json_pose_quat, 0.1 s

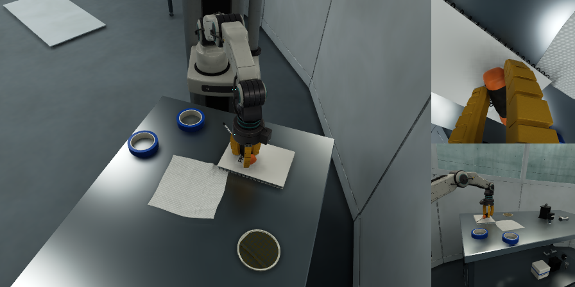R 612 125 803, 0 0 -100, 51 -86 0, 41. Camera 1259 60 1560, -68 -3 -73, -3 100 -1
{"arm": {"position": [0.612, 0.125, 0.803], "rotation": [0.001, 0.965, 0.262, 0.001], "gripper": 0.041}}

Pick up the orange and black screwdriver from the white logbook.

{"arm": {"position": [0.606, 0.103, 0.830], "rotation": [0.003, 0.972, 0.232, 0.020], "gripper": 0.033}}
